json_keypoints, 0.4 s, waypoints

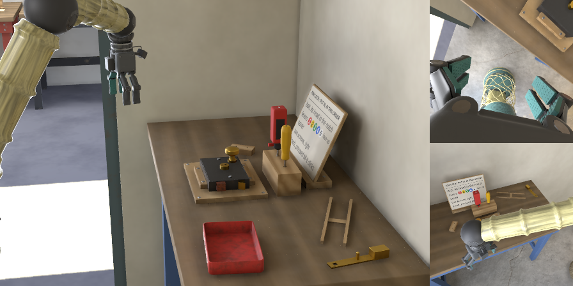R 618 150 249, 0 0 -100, 0 -100 0, 112. Base. Camera 10 -1708 852, 41 84 -36, 90 -44 0
{"arm": {"points": [618.1, 149.8, 369.3, 618.2, 215.8, 249.3, 618.2, 83.8, 249.3]}, "base": [0.0, 0.0, 0.000]}

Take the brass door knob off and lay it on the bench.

{"base": [10.9, 0.0, 0.005]}
